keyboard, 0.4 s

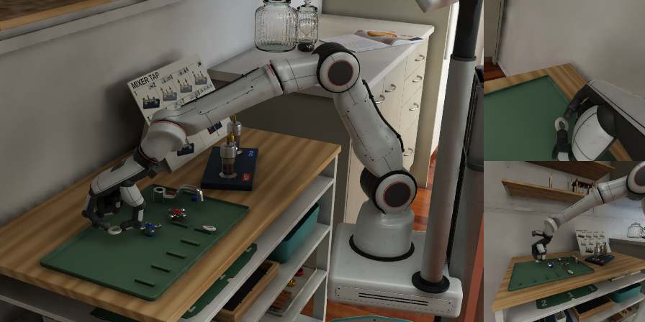R -298 813 1440, 0 100 0, -100 0 7, 12, tips 24 42 154, 25 88 157, 9 63 92, -14 59 82, -31 59 74. Base. Camera 857, 1 40 92, 100 -1 0

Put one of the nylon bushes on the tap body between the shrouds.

> d40 r37 w67 q3 x12
